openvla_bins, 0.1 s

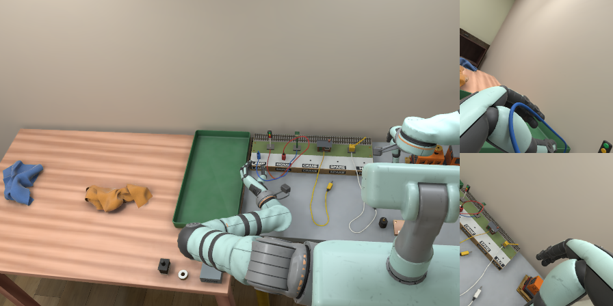R 412 2 1128, 11 64 76, 11 -77 63, 81, tips 13 -10 103, 18 89 104, 3 90 105. L 84 41 1436, 20 -67 72, 97 25 -3, 27, tips 13 -19 105, 18 -59 106, 4 -59 105. Camera 1236, -11 -63 -77

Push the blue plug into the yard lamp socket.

128 128 128 128 128 128 255 128 128 128 128 128 128 128 128 128 127 128 123 131 127 142 82 128 127 128 128 128 128 128 128 128
